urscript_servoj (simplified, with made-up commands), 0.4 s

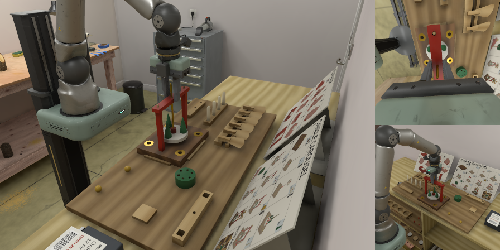R joints 10 12 7 110 1 58 -92, 481 -18 1049, 1 4 -100, 100 -2 1, 25. Torso joints 517. Base. Camera 903 -687 1381, -42 77 -48, 88 48 -1
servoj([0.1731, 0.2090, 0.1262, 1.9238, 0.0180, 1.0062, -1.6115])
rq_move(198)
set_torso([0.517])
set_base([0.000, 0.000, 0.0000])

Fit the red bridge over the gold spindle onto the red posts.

servoj([0.1662, 0.2236, 0.1265, 1.9426, -0.0019, 0.9731, -1.6040])
rq_move(221)
